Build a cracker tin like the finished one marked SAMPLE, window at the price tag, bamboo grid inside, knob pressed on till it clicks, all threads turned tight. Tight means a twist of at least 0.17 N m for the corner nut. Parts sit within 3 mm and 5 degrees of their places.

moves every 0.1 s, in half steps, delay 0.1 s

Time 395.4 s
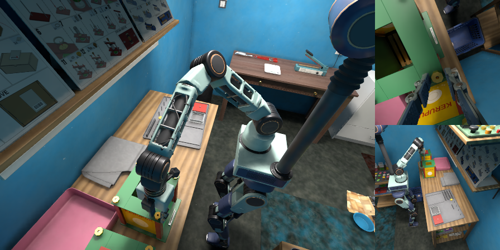C543 R486671319500600499597500477034e520572395

R500500500499392503500
R501500502501390502500
R501500502501392502500e479530516
R500502500498406501476
R499502498500482500500
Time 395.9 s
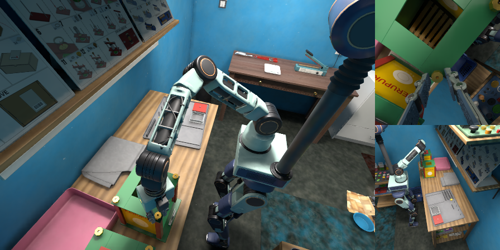C543 R486671319500600500570500571034e514580400

R500500500502564499500
R501498497502602499500e519472485
R501500497500612500500
R501500497499612498500
R501500497501610497500e520476482
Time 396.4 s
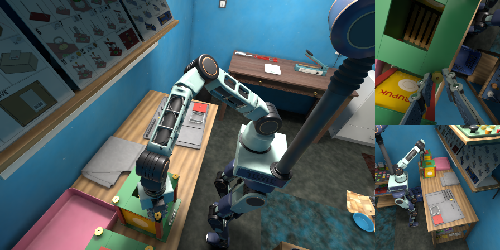C543 R486671319500600500599500512024e519573395

R501500497501610497500
R501500497501608497500
R501500497501610497500e520478478
R499500498499610498500
R499500498499610498500
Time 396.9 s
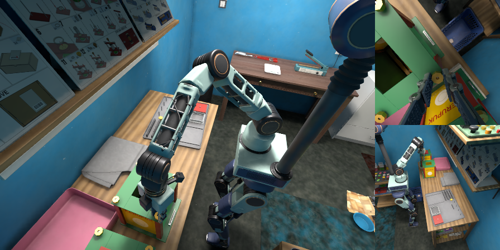C543 R486671319500600501561501421024e525566389

R499502498499610498500
R499502498499610498500e518486479
R499502498499610498500
R499502498501610497500
R499502498502610499500
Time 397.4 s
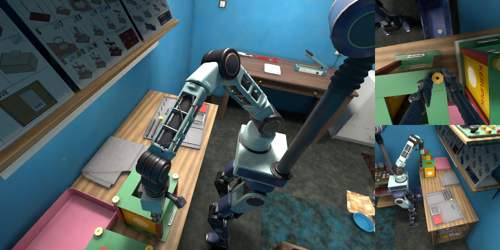C543 R486671319500600500462500408024e531562383

R499502498502608499500e520490478
R499504498502610499500
R499504498502610499500
R499504498501610497500
R500504500501608497500
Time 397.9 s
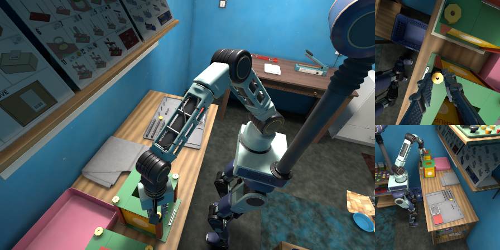C543 R486671319500600500401500487024e537559376

R500504500502600499500e515496481
R502504499502564499500
hold
hold
hold
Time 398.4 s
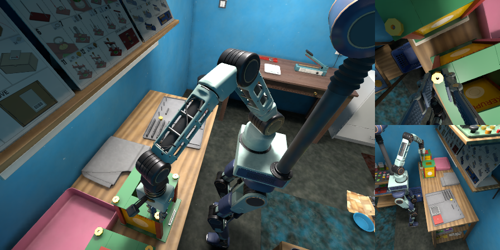C543 R486671319500600500411500545024e539558373

R502504499500452500510
R502504499500406500509
R500502500500390500500
R498500501498390501500
R501500502498390501500e475510529
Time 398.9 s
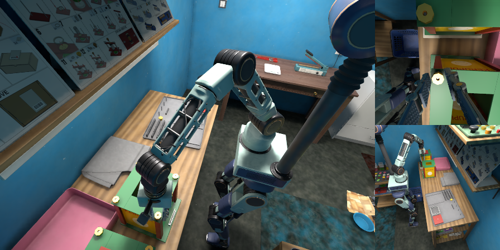C543 R485671319500600500402500481033e535559377

R501500502500390500500
R500498500499390503500
R499500498499390503500
R500500500500390500500e476518527
R500500500500392500500
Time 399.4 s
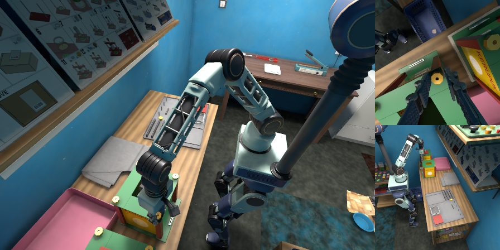C543 R486671319499600500468500405033e529563384

R498500501498390501500
R501500502499388503500
R500500500499390503500e474522528
R500500500500392500500
R498500501500392500500
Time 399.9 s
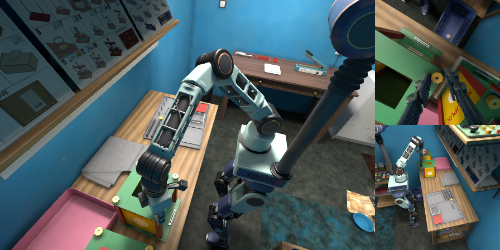C543 R486671319500600500565500424033e523568391

R500500500499390503500
R502500499499390503500e478526523
R500500500498392501500
R498500501498392501500
R500500500499390503500
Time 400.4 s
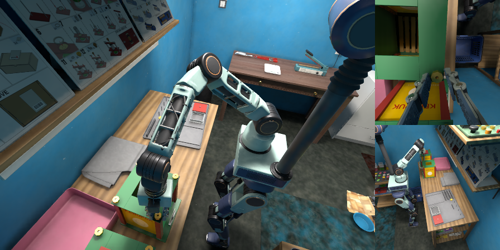C543 R485671319500600499598500518033e517575397

R502500499501390502500e478532514
R500500500501406502477
R498500501500484500500
R501500502500566500500
R502500499502604499500e517474486
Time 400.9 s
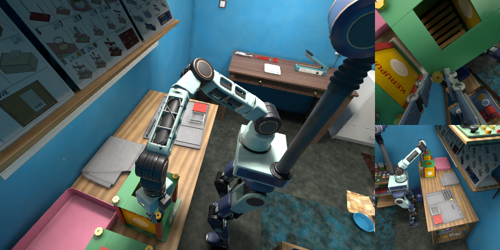C543 R486671319500600500574500568023e515578398

R501500497501610497500
R501500497499610498500
R501500497501608497500
R501502497501610497500e518478479
R501502497501610497500
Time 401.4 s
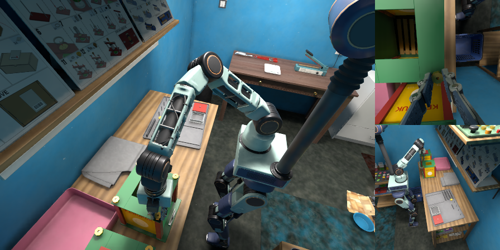C543 R486671319500600500596500471022e521570393

R501502497501610497500
R500502496501610497500
R498502496501610497500e520484478
R499502498499610498500
R499502498499610498500
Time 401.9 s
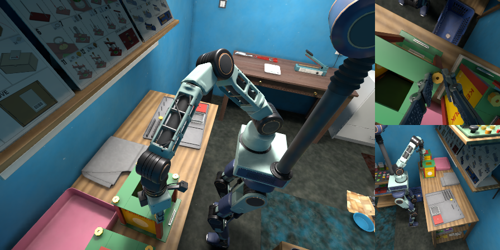C543 R486671319500600500524500403022e527564387

R499504498501610497500e519486476
R499504498501610497500
R499504498502610499500
R499504498502610499500e519490476
R499504498502610499500
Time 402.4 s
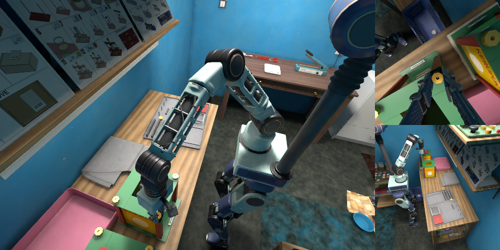C543 R486671319500600500428500430022e533560380

R499504498501610497500
R500506500501610497500
R500506500502610499500e515496478
R500506500502594499511
R500506500502518499500
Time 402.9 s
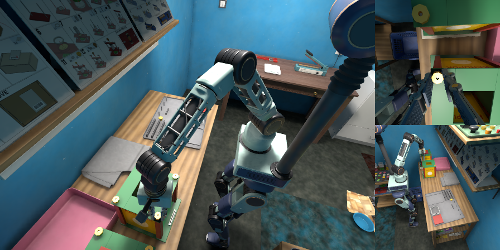C543 R486671319499600500403499526023e538558374

R500502500500434500500
R500498500500396500500
R501500502500390500500
R500500500498390501500
R500500500498390501500e477510528
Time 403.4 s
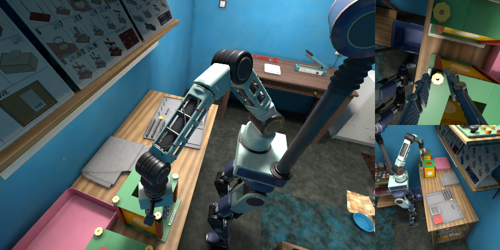C543 R486672319500600500408500461034e534560379

R500500500499390503500
R500500500499392503500
R500498500500392500500e478516526
R500500500500390500500
R498500501498390501500
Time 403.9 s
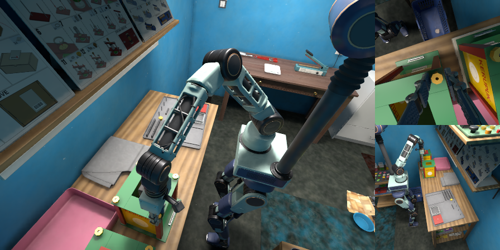C543 R486671319500600500487500401034e528564386

R501500502499390503500e476520527
R500500500499390503500
R500500500498390501500
R500500500498392501500
R500500500501390502500e475526520
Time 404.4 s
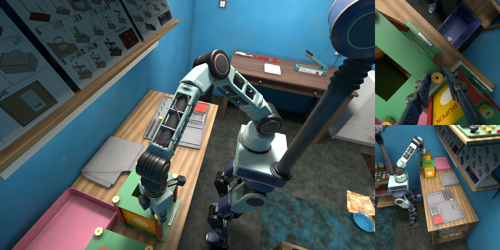C543 R486671319500600499579500439034e522569393

R500500500501390502500
R500500500499390503500
R500500500498392501500e479530520
R500500500498390501500
R498500501499390503500
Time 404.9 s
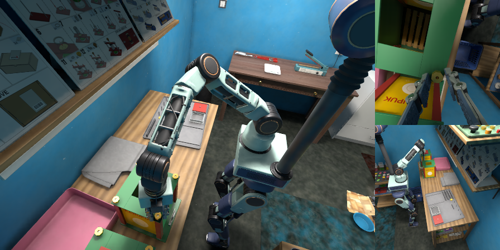C543 R486671319500600500593500538034e516577398

R501500502499398503500e483528514
R502500499501436502500
R498502501500476500500
hold
R500500500
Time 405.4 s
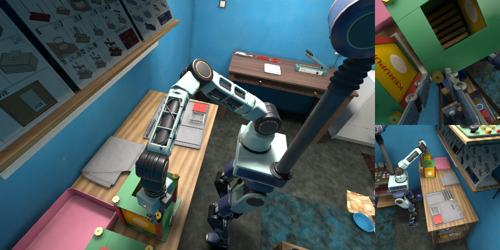C543 R486672319500600500554500584034e513581400

R502500499500510500476
R502500499500548500500
R500498500502588499500e514476488
R500498500502606499500
R500498500501610497500
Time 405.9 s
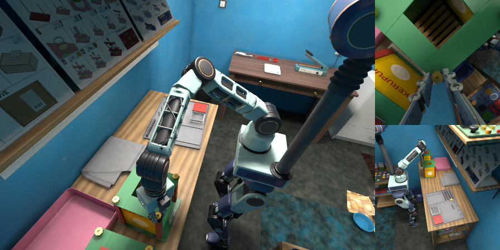C543 R486672319500600500586500552024e516577398

R500498500501612497500e519474481
R500498500501610497500
R502498499501610497500
R502500499501610497500
R501500497501608497500e520482478
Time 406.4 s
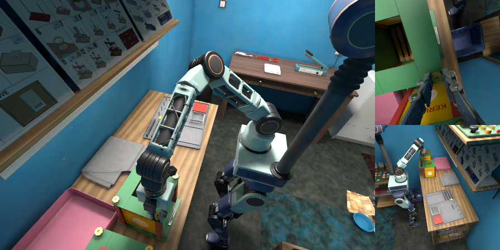C543 R486672319500600500588500452024e522569392

R501500497501610497500
R501500497501610497500
R501500497501610497500
R501500497501610497500e518484479
R501500497501610497500
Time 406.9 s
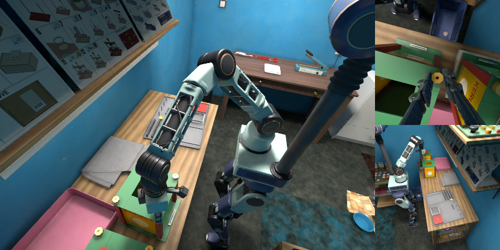C543 R485672319500600500502500400024e528564386

R501502497502608499500
R501502497502608499500
R501502497500610500500e521488480
R501502497500610500500
R501502497501610497500
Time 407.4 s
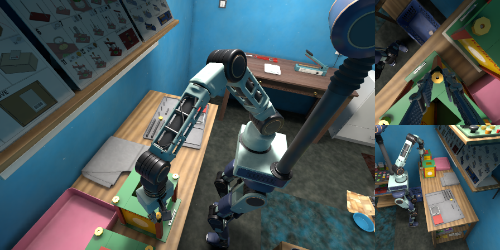C543 R486671319500600500415500448023e534560379

R501502497501608497500
R501502497502608499500
R501502497502594499510e513496482
R501502497500518500500
R501502497498434501500
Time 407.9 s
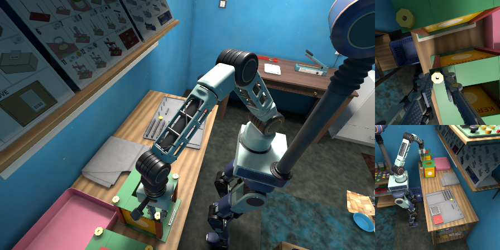C543 R486671319500600500406500535025e538559375

R500500500501396502500
R500500500501390502500
R500502500500390500500
R499500503498390501500e475512529
R498498501498390501500
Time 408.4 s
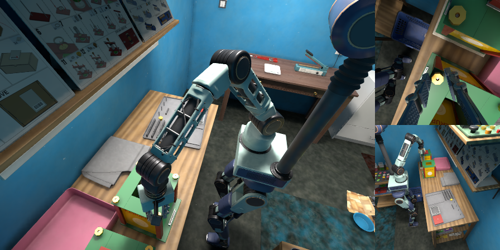C543 R486672319500600500418500443034e533561381

R501500502498390501500
R502500499500390500500
R500500500501390502500e475518525
R499500498499392503500
R501500502498390501500
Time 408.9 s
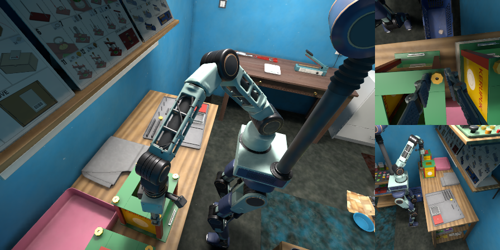C543 R486672319500600500509500400034e526565387

R500500500498392501500
R498500501499392503500e475526525
R500500500501392502500
R501500502500390500500
R500500500498390501500
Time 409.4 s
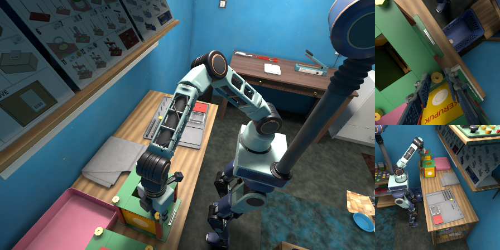C543 R486672319500600500590500457034e520571394

R498500501499390503500e477528521
R500500500499392503500
R500500500499392503500
R500500500499390503500e479530516
R500500500500404500476
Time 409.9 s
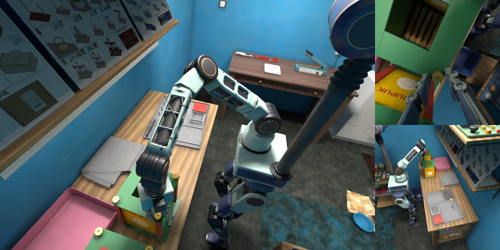C543 R486672319500600500583501556034e515579399

R500502500500482500500
R500500500500566500500
R501498497502604499500e517474486
R501498497501610497500
R502498499501610497500
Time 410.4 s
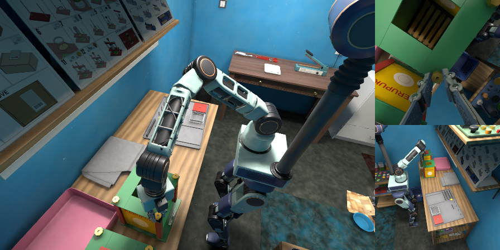C543 R486672319500600500595500532023e517576397

R500498500502610499500
R502498499501608497500e519476481
R502500499501610497500
R502500499501610497500
R502500499501610497500e521480480
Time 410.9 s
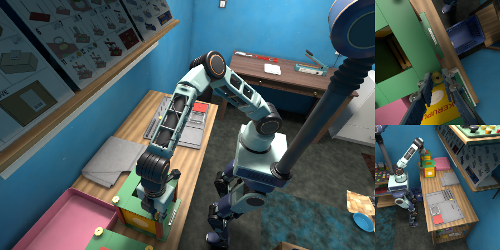C543 R486672319500600500576500435022e523568391

R501500497501612497500
R501500497501610497500
R501500497501610497500
R501500497501610497500e520486478
R501502497502610499500
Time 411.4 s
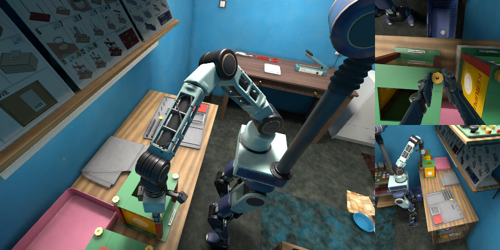C543 R485672319500600500482500402022e529563384

R501502497502610499500
R501502497501610497500e520490478
R501502497501608497500
R501502497501610497500
R501502497502610499500e517492477
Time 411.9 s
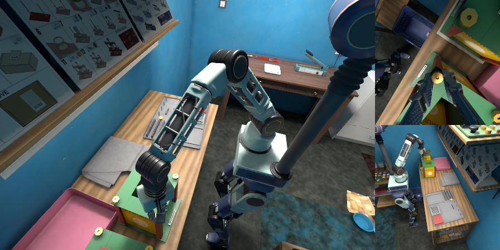C543 R486672319500600500406500466022e535560378

R501502497502608499500
R501502497501602497500
R501502497499564498500
hold
R501502497500502500500
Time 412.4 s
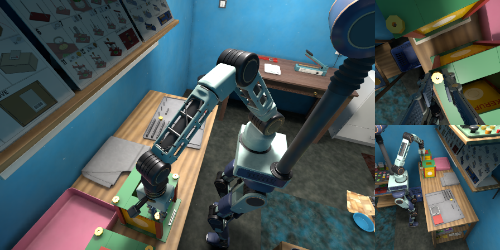C543 R486672319500600500411500545022e539558373

hold
hold
R500500500500500500500
hold
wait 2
R501502497500452500511
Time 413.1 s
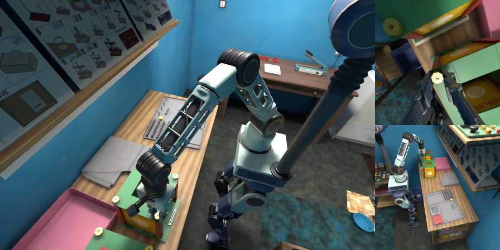C543 R486672319500600500411500545022e539558373

R501502497500406500500
R501502497498390501500
R500502500498390501500
R500500500500390500500e476512527
R498500501501390502500
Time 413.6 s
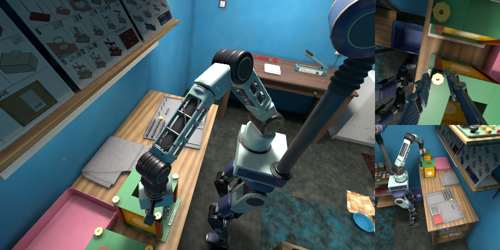C543 R486672319500600500408500461033e534560379

R498500501499388503500
R501500502498390501500
R501500502498390501500e474516528
R500500500500392500500
R500500500499390503500
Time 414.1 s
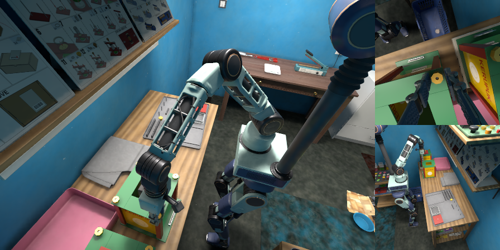C543 R486672319500600500488500401033e528564386

R500500500499390503500
R500500500498390501500e475524525
R500500500500392500500
R498500501501390502500
R500500500499390503500e474526523
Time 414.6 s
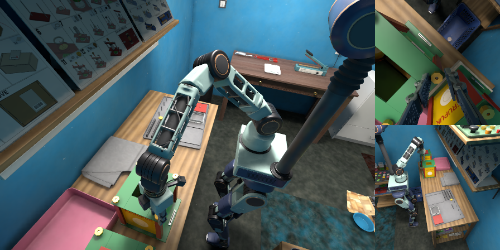C543 R486672319500600500579500439033e522569392

R500500500498390501500
R498500501498392501500
R500500500499392503500
R500500500499406503476e482526517
R502500499500482500500
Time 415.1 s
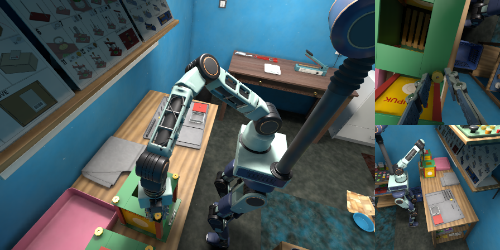C543 R486672319500600500593500536033e516577398

R500500500502566499500
R502500499502604499500e519474481
R502500499501610497500
R502500499499610498500
R501500497501610497500
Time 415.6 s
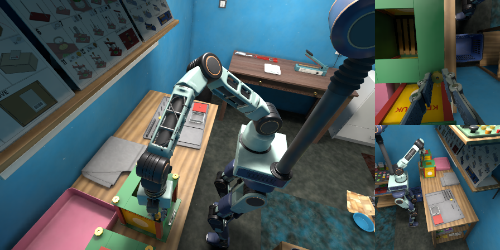C543 R486672319500600500596500471022e521570393

R501500497501610497500e518480479
R501500497501610497500
R501500497501610497500
R501500497501610497500
R501502497499608498500e521484480
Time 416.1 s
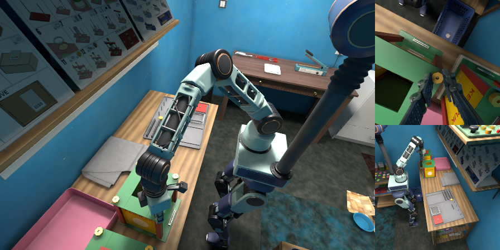C543 R486672319500600500523500403022e527564386

R501502497501610497500
R501502497501610497500
R500500500499458503500
R500500500499412503500
hold
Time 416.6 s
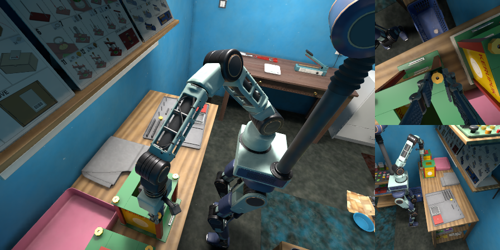C543 R486672319500600500481500402022e529563385

hold
hold
R497500499500504500500
R497500499500508500500
R497500499498508501500
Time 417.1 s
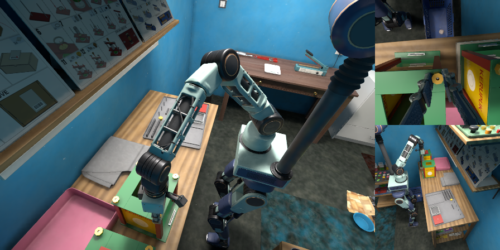C543 R486672319500600501488501401022e529563384

hold
hold
R497500499500510500500
R497500499500518500500
hold
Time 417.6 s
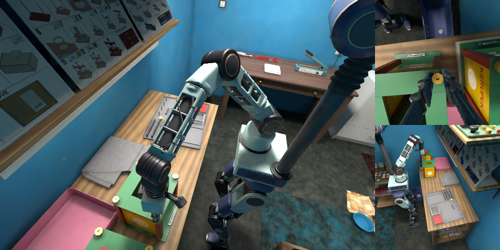C543 R486672319500600501483501402022e529563384

hold
R497498499498504501515
hold
hold
hold
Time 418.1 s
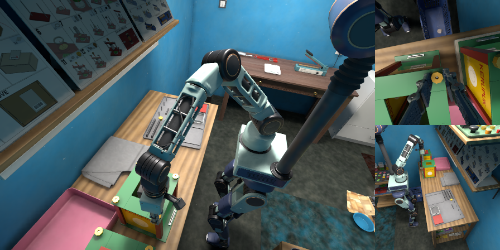C543 R485672319500600500479500402037e529563384

hold
hold
R503478501
R505458504e511486512
R509466520
R513488545
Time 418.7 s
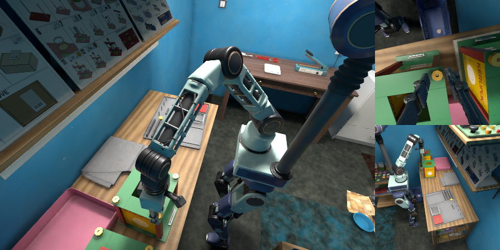C543 R486666320499600500478500402037e532560387

R522496579
R533494607
R537494623
R538494625502500499500
R535498624e569462552
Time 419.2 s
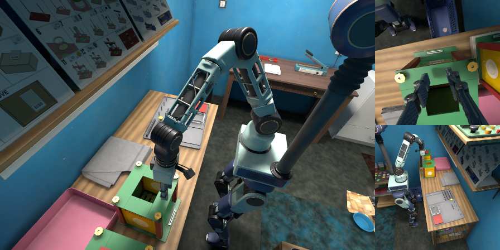C543 R494665346499600499478499402037e548547402

R535502624502500499540e568468543
R533508625502500499540e567472532
R532514622502500499540
R528522624502500499540
R526526624502500499540
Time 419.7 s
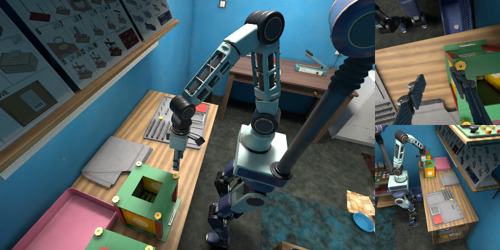C543 R504667380499600499478499402070e565540410

R528530624502500499532
R527534622
R526534624
R525534623503498501500
R525534623
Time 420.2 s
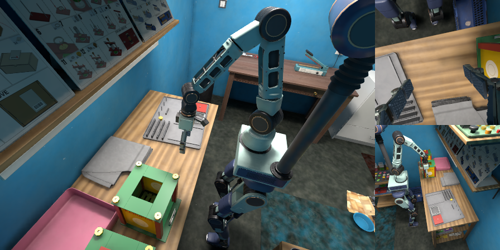C543 R512676414500600499478499402109e569540418

R527536622
R526536624e498518564
R526536624e500524571
R525536623e500526568
R524538624e501530570
